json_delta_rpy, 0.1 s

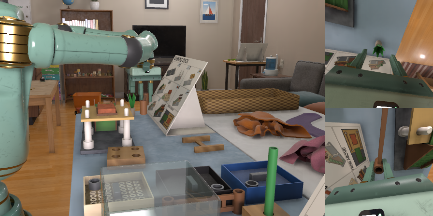R 593 34 119, 0 1 -100, -98 21 0, 22. L 642 253 125, 0 0 -100, 34 94 0, 66. Base. Camera -1 -1081 360, 50 84 -21, 86 -51 0

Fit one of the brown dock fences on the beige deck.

{"right": {"position": {"x": -1.3, "y": 0.0, "z": 11.4}, "grip": 0.00}}
